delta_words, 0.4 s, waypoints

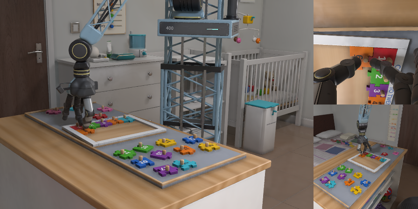R -280 422 1443, 0 100 0, -60 0 80, 17, tips 0 -22 175, 30 104 173, 0 19 178, -30 103 173. Base. Camera 480, 0 24 97, 100 -1 0

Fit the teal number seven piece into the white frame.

R right 50 up 32 near 45 ccw 13 open 5t500498500i500521485m500503500r500521484 B500500500
